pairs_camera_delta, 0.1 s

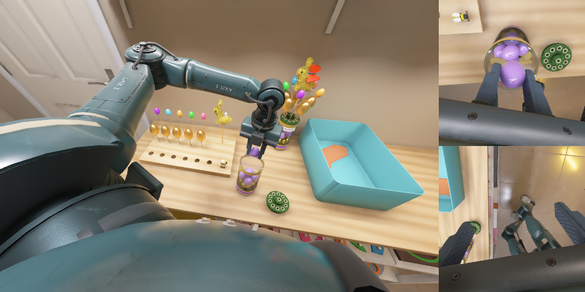R 530 84 79, 0 70 71, 15 71 -69, 110. L 120 23 499, -1 69 72, 89 34 -31, 30. Base. Head 37 46. Camera 600, 0 -70 -72

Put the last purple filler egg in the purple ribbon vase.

R: position x=+0 y=+0 z=+0 | L: position x=+0 y=+6 z=+6 grip=-4 | base forward=+0 left=+0 turn_left=+0.0
